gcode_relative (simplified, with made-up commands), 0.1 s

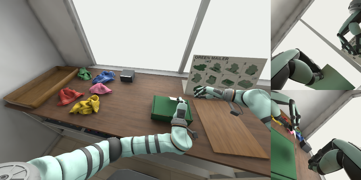R 596 -217 912, 23 53 -82, 34 75 58, 0, tips 12 33 104, 18 40 105, 3 41 105. L 526 -117 925, 93 1 -37, -37 0 -93, 0, tips 12 -33 104, 17 -41 105, 4 -42 105. Base. Head 15 34. Camera 175 20 1320, 68 21 -70, 25 -97 -5

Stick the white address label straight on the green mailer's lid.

T2 G91 G1 X0.3 Y-2.1 Z-6.6 A-2.5 B-0.1 C1.0 S0.0
